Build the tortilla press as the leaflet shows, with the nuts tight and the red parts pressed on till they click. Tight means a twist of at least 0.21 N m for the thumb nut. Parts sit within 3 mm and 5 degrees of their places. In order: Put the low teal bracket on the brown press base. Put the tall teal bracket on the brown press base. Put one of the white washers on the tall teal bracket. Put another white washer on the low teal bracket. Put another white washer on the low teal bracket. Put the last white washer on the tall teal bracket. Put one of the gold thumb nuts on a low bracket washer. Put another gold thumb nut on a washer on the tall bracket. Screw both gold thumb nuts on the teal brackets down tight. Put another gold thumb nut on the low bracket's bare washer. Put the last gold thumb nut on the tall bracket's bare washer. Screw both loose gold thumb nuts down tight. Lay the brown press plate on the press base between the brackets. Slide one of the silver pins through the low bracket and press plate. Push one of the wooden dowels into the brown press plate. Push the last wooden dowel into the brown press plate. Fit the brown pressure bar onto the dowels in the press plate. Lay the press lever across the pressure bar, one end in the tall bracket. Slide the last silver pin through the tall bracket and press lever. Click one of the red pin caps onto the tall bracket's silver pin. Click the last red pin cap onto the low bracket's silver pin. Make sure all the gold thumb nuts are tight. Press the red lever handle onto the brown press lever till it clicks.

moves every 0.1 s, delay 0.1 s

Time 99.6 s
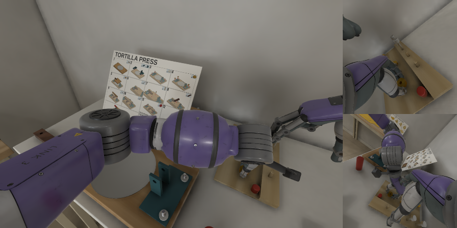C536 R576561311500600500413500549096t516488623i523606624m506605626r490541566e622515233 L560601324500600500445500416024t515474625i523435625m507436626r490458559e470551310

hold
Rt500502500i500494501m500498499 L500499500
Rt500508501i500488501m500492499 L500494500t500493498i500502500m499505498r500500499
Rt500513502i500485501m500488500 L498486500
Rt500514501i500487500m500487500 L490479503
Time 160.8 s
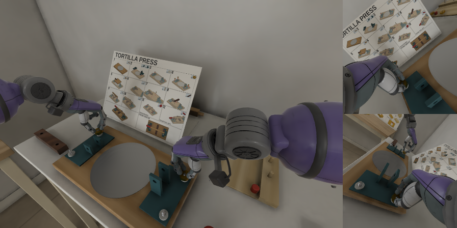C536 R512590314500600501427500569010t515533625i524559625m506559625r490540566e599530272 L434590359500600500436500423011t515467624i524441625m506440625r490460566e387530276

R501510500499551500500i500503501e475518518 L499508499499547500500
R502508501499557499500e464518524 L500507499499553501500
R503505501499559499500i500505502e455515526 L500503499499555501500
R503501500499538499500i501506502 L500499498498535500500
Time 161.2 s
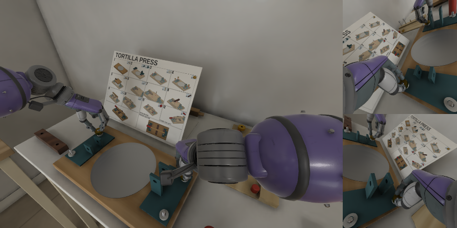C536 R511590314499600500489500599010t514533625i523556624m507561624r490540566e590535279 L434590360500600501402500479012t515467624i523439625m506441624r490460566e395532287

R502499499499493499500 L501496499499492500500
R502498498500458500500i500501500e534490481 L501495498499460501500i500501500m500498501
R501498497501447500500i500498500m499500502 L500496498500450500500
R500499499500448501500m500499501 L500499500500452500500m500500501
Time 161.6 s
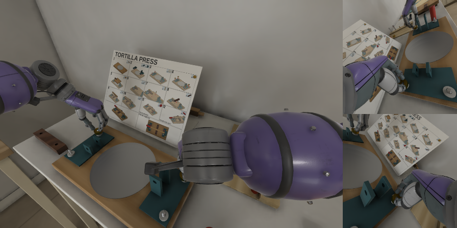C536 R512589314500600499491501600013t515533625i524562626m507561626r490540566e589534279 L434589359499600500402499480012t515467624i524440626m506440625r490460566e395531287

R499501501500453501500m500499500e522486483 L500502501500456500500
R500504501500457501500i500499499m500500499e509469492 L501504500500459499500m500501500
R500505500500469501500e499468499 L501504500501471499500
R500507500500500500500e497491502 L499505500501500499500
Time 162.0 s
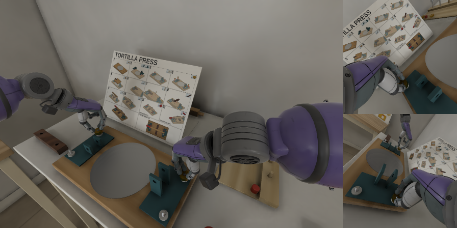C536 R512590314501600500427501568011t515533625i524559626m506559626r490540566e599526272 L434590359499600499436499423012t515467624i524440626m506440626r490460566e387530275

R500509499499527500500 L498507500500525500500
R500510499499540500500 L499508500499537501500
R501510500499549499500i500502501 L500508500498545501500
R502509501499556499500i500504502e466516524 L500508499498552501500
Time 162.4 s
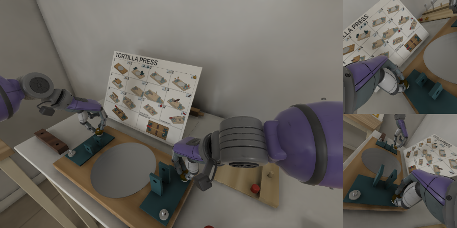C536 R511590314499600500453499589010t514533625i524557624m506560624r490540566e594528276 L434590360500600502416500446011t515467624i523440625m506441625r490460566e391531282

R502507501499559500500i500505502m500500501e458514526 L500506498498556500500m500499500
R502505500500555499500i500507502e456514524 L500503498498552500500
R503505499500534499500t502501500i501507502m500499502e470509514 L501502498499531500500i500502500
Ri501507502e490506504 Lm501496502
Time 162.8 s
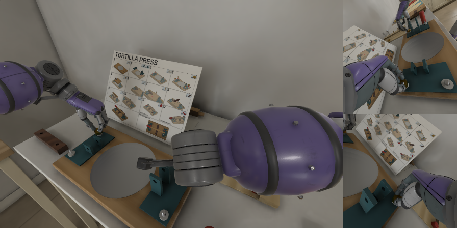C536 R511590314499600501524500597011t514533625i523557625m507562625r490540566e581530284 L434590359500600501401500512011t515467624i524439626m506443624r490460566e403533294

Ri501500500 Lt499499500
R500504498i500497500m499497500 L500502499499501500500i501502500
Rt498500500i500496499m499496499 Li501501499m500496502
R500504499m499495498
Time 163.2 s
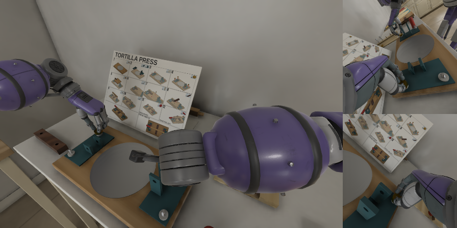C536 R512590314500600500534500594013t517534624i524562626m506563627r490540566e578531285 L434590359500600500402500521010t515466625i524441626m506441625r490460566e405533296

R500503499500495500500t498499500m500495498 L500502500500495500500m500496502
R500500500499474500500t497499500i499497499 L500499501500475500500i499499500
R500497500499453500500m500494497e538488480 L500496501500456500500m500496502
R499497499500446500500i499498499 L500496500500450499500
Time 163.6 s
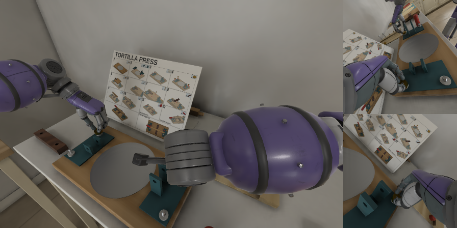C536 R512590314500600499517501599012t517534624i524560626m506562627r490540566e583530283 L434589359499600500400499504011t515466625i524441625m506440625r490460566e400533292

R498498498501448501500m500495497 L500498499500451499500m500500499
R498500498501451501500t501500500i500501500e525490481 L500500499500455499500m500502499
R499502499500457501500m501497498e512482489 L500502499500461499500
R500503501500461501500m500502501 L500504500500464499500m500502500
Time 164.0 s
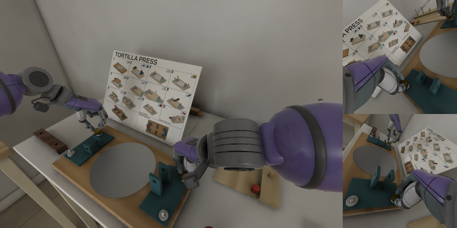C536 R512589313501600500444501583009t514534624i523558625m506557624r490540566e597525274 L434589359499600500422499438012t515466625i523440625m506438626r490460566e388531278

R499505501500485501500m500503502e503506498 L500505501500486499500
R499507499500516500500i501502501m500503502e502529500 L500506500500515500500
R500509499499535500500m500502501e496534504 L499508500500532500500
R500510500499545500500i501504502m500502501e486527511 L499508500499542500500e514503522
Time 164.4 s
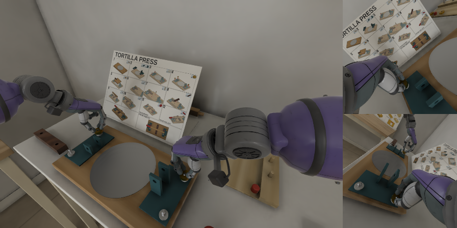C536 R512590314500600500428500569009t515534624i523557624m506559625r490540566e599526272 L434590359500600500435500424010t515466625i523440625m506441625r490460566e387531276

R501509500499551499500e474520519 L500508499498548501500i501500501e522504530
R502507501499556499500i501507502e463517524 L500506499498552501500i501500501e530506537
R503504501499559500500i501508502e455515525 L500503498498555501500m500498500e539506542
R503501500500534499500i501509503m500500502 L500499498499531500500
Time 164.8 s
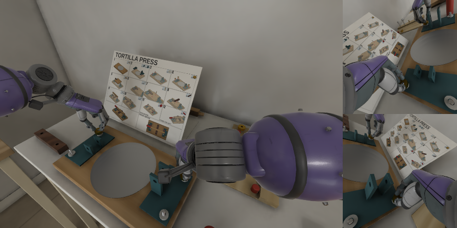C536 R511590314499600500492500600009t515534624i523555624m506560624r490540566e589534280 L434590360500600501402500482011t515466625i523439626m506442625r490460566e396532288

R502499499500487499500 L501497499499487500500i500502500
R502498498500455500500i500498500 L500496499500458500500t500501500m500497501
R501498498500447500500i500496499 L500496499500450500500m500500501
R499500500500449500500 L500499500500452500500i500501499m500501500
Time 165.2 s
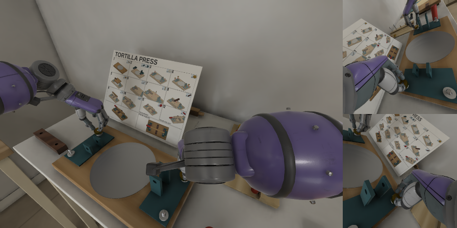C536 R512589314500600499489501599014t515533624i524564627m506560626r490540566e590534279 L434589359499600500402499478012t515466625i524440626m506439625r490460566e395532286

R499502501500453501500m500499499e521486484 L500502500500456499500
R500504500500457501500i499499499e510470492 L500504500500460499500
R500504500500470501500m500502500e499461499 L501504500501472499500
R500505500500499501500m500503501e496479502 L501504500501499499500
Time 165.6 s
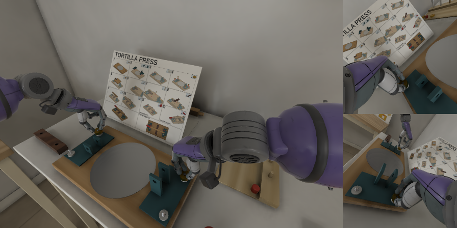C536 R512590314501600500426501568011t515533624i524560626m506558624r490540566e599527272 L434589359499600499436499423011t515467625i524441625m506440625r490460566e387530275

R500507500500523500500e495502504 L499506500499521500500e504500507
R500508500500533500500i500499500m500503502e493514507 L499508500499530501500i500498501
R500509500499540500500m500503502e486518512 L500508500499537501500
R501509500499549500500e475518519 L500508499498546501500
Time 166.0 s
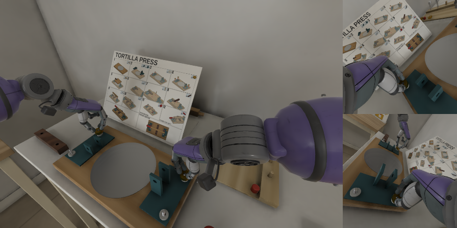C536 R512590314500600501440499580011t513533624i523559625m506559624r490540566e597523274 L434590360500600501425501434011t515467625i523441625m506441625r490460566e388530278

R501508500499556500500t503500500e465516524 L500507498498553501500
R502505500499559500500t503500500m500502503e454515526 L499504497498555501500
R501504499500547499500t504500501i501502501 L500499498499531500500i501500500
R501504498500523499500t504502500i500501500 L500496499499486500500m500498501
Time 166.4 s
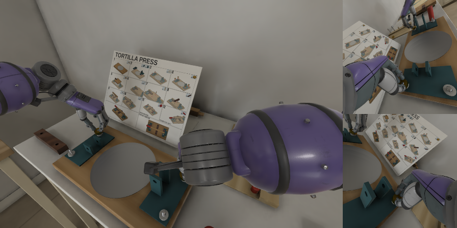C536 R511589314499600500522500597013t514532624i523559625m507561625r490540566e579528284 L434590359500600500400500508011t515467625i524439626m506442624r490460566e401532293

Rm499501503 L500495499500458501500m500498501
L501496499500451500500i500501500e469492462
Rm500498500 L501500500500452499500e476492468
Rt499500500 L500502501500455499500
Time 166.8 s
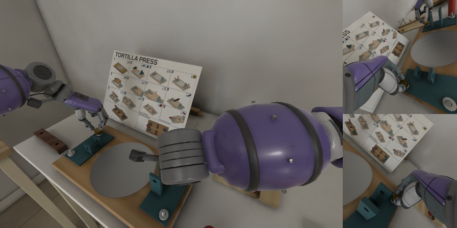C536 R512590314500600500534500594012t517535624i524560625m506563628r490540566e578529285 L434589359499600500412499452012t515467625i524439626m506440625r490460566e390530280

Rm500497498 L500504500500460499500
Rt498500500 L501504500501474499500
Ri500500501m500496498 L500505500500503500500i499500500
L499507500499528501500
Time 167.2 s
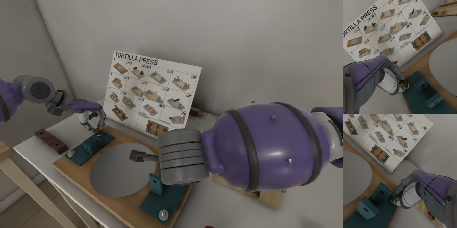C536 R512590314500600500534500594012t517534624i524560625m506563627r490540566e578529285 L434589359500600500443500418011t515467625i524441625m506440625r490460566e387530275

Rt497500501m500495498 L499509501499541501500i500499500
Rt497500500m500495497 L499509499499547500500
Rm500494497 L499507498498553500500
Rt496500500 L500504497498557501500
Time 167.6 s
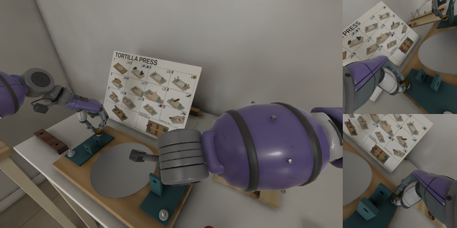C536 R512590314500600500534500594011t517534625i524559626m506562627r490540566e578529285 L434590360500600501410501457011t515467625i523441625m506440625r490460566e391531282

Rt496500500i501502500m500493497 L500500498499540500500
L500497499499497500500
Rt496500499 L500496499499462500500i500501500
Rt495500499m500493496 L500496499500450500500
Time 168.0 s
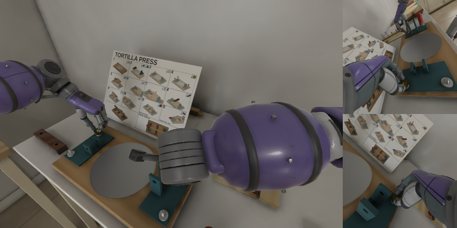C536 R512590314500600500534500594012t517534625i524559625m506562626r490540566e578529285 L434589359499600500400499500012t515467625i524439626m506440625r490460566e399533291

Rm500492496 L500498500500451500500e474491467
Rt495500500 L501501500500455499500
Rm500491496 L501503499501459499500
Ri499502501 L501504500501468499500
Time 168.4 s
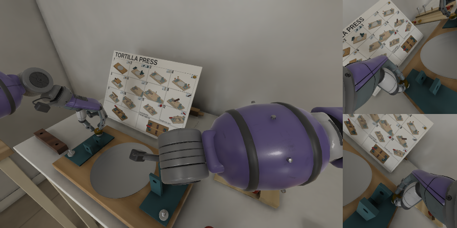C536 R512590314500600500534500594012t516533624i524560625m507562626r490540566e578529285 L434589359499600499424499435012t515467625i524440626m506440625r490460566e388530277

Rm499490496 L500505500500497499500
Rt494500500 L499507500499524500500
Rm499489495 L499509500499538501500
L500509499499545501500
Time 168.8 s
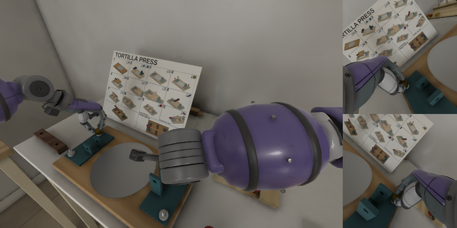C536 R512590314500600500534500594012t515534624i523560626m506562626r490540566e578529285 L434590359500600501430500428011t515467625i523441625m506440625r490460566e388531276

Rm500489495 L500508498498551500500e526505533
Rm500488495 L500505497498554501500i501498501e535504542
Ri501502500 L499501497499548501500e536504537
L500498498499510500500i501500500
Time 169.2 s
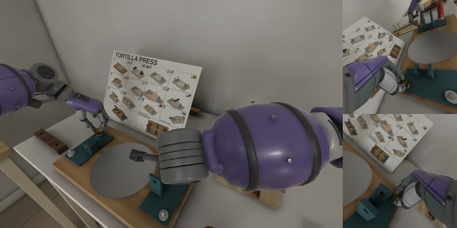C536 R512590314500600500534500594012t515534625i523559626m506562626r490540566e578529285 L434590360500600501400500491012t515467624i523439626m506441625r490460566e398532290

Rm500488494 L500496499499469500500
Rt495502499m500488494 L499496498500452500500i500501500
Ri500499500 L500498499500450500500
L501500500500455499500
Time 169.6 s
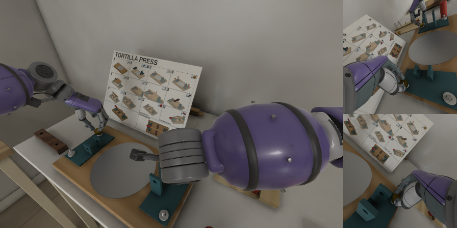C536 R512590314500600500534500594013t515533625i524562626m507561626r490540566e578529285 L433589359499600500405499468012t515467624i524439626m506440625r490460566e393532284

L501502500501458499500
Rm499487494 L500504500501464499500
Ri500499499m499487493 L500504500500487499500e497496496
Rt494502500i499499500m499486493 L499506500499517500500i500499500
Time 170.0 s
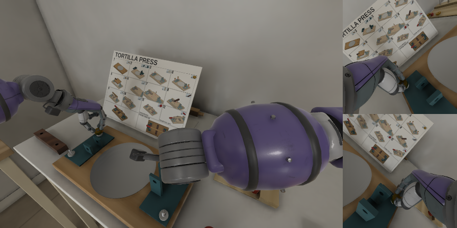C536 R512590314500600500534500594013t515533624i524561626m507561626r490540566e578529285 L434590359500600500441500419011t515467625i524441626m506440625r490460566e387531274

Rt494503500i499499500 L499508500499535501500
Ri500499500 L499509499499543501500
Rt494503499 L500508498499549500500i500498500
Rm498485492 L500507497498553500500i501498500
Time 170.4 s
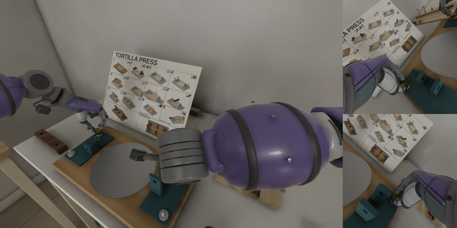C536 R512590314500600500534500594012t515534625i523560626m507561626r490540566e578529285 L434590360500600501414500449011t515467625i523441625m506440625r490460566e390531280

L500505497498555501500e541505543
L500502498499540500500
Rm500485492 L500502499499519500500m501497502
Rm500485492
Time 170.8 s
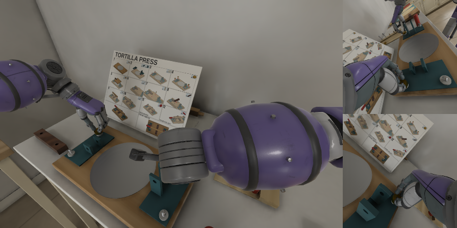C536 R512590314500600500534500594012t514533625i524559625m505561625r490540566e578529285 L434590359500600500401500517010t516466624i524439625m506442624r490460566e404533295

Rt496503498 Lt498501500i500501500m501496502
Rt495502498i499501500 Lt498503500i500499500m501494502
R499501498500490500500t496496498i499507500m500491493 L500500500500484500500t498509500i500494500m501487502
R499498497500477500500t496489499i500515500m501499494 L500497499500461500500t499517500i500486500m500479502
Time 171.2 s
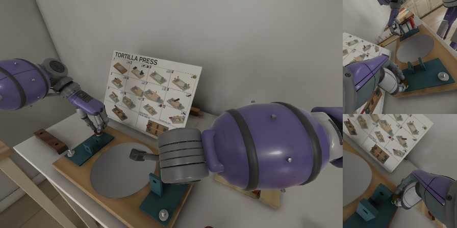C536 R512590314500600500534500594012t514533624i524559625m505560625r490540566e578529285 L434590359500600500402500521010t515466624i524439625m506442624r490460566e405533296

R499496497501471500500t496486499i500517500m501502495 L500496499500450499500m500478502
R498496498501470501500t499487500i500508500m501505497e525493486 L500497499500450499500t501507500i500494500m499486500
R500499500500472500500t503496501i500501500m500512504e522493487 L500499499500452499500t501500500m500501499
R500500501500474500500t504500501m500511505 L501500500500456499500m500507499
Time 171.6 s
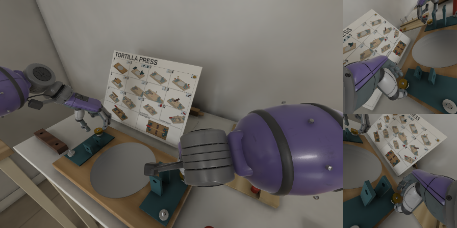C536 R512589314500600500497500600033t511520623i523575625m506562620r490540566e587527281 L433589359499600500410499457044t514481624i524426625m507420626r490460566e391531282

R500500500500476501500 L501500500500459499500m500507500
R500502500500483501500t502501501m500503502 L501501500501470499500
R500507500500493500500 L501507500501486499500
R500510500 L499510500
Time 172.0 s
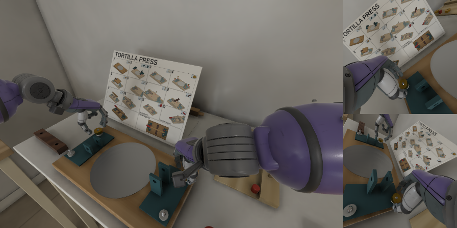C536 R512590314500600500463500593038t515520624i523573625m506573625r490540566e594527276 L434589359500600500449500414038t515480624i524427625m506427625r490460566e386530274

R499510500500500500500t500501500 L499510500
R500507500 L500507500
hold
hold
